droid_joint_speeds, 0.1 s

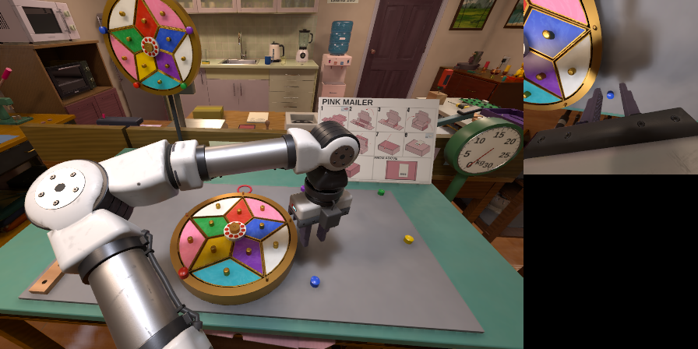R joints -55 110 70 127 62 93 80, 572 -85 958, 0 0 -100, 40 -91 0, 31. Torso joints 532. Base. Head 4 35. Camera 258 6 1341, 82 6 -57, 7 -100 0

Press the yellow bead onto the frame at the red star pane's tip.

[0.81, -0.01, 0.23, -0.44, 0.15, 0.03, -0.33, 0.71, -0.001, 0.000, 0.000, 0.00, 0.00, 0.00]
